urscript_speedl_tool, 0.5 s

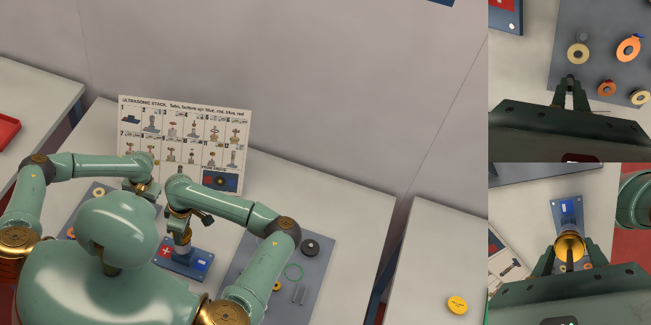R -73 1482 869, 1 100 0, -27 0 -96, 57. L -207 1605 1033, 0 100 0, -94 0 33, 14. Base. Camera 1641, 6 79 60, 100 -7 0

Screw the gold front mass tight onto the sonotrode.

speedl(in_tool([0.001, 0.000, 0.000, 0.00, 0.00, 1.97]), a=5) # right
rq_move(136) # right
speedl(in_tool([0.000, 0.000, 0.000, 0.00, 0.00, 0.00]), a=5) # left
rq_move(232) # left
set_base([0.000, 0.000, 0.000])
